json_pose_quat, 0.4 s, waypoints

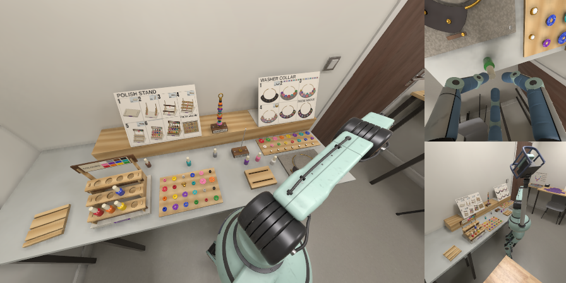R -109 -749 897, 7 -24 -97, 26 -93 25, 28, tips 0 -22 146, 19 11 146, -19 11 146. Base. Head -43 49. Camera 27 157 1557, 48 -45 -75, -68 -73 0
{"arm": {"position": [-0.109, -0.749, 0.897], "rotation": [0.123, 0.983, 0.137, 0.016], "gripper": 0.028, "thumb": [0.000, -0.022, 0.146], "index": [0.019, 0.011, 0.146], "middle": [-0.019, 0.011, 0.146]}, "base": [0.000, 0.000, 0.000], "head": [-0.751, 0.851]}

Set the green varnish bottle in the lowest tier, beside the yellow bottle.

{"arm": {"position": [-0.110, -0.746, 0.867], "gripper": 0.015, "thumb": [0.000, -0.015, 0.145], "index": [0.012, 0.007, 0.144], "middle": [-0.011, 0.007, 0.144]}, "head": [-0.749, 0.851]}
